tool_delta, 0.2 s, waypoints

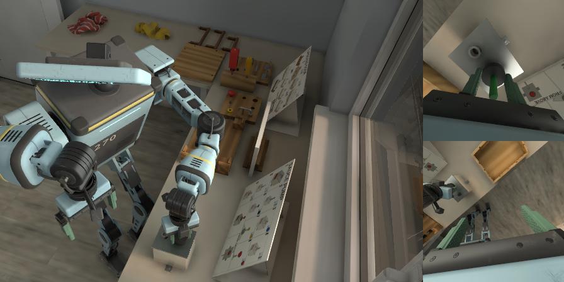R -237 779 459, 0 100 0, -67 0 -74, 110. L -29 1100 590, 0 100 0, 93 0 38, 46. Base. Camera 1234, 5 72 69, 100 -7 0

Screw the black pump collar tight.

R500500500 L501500500500500510490 B500500500
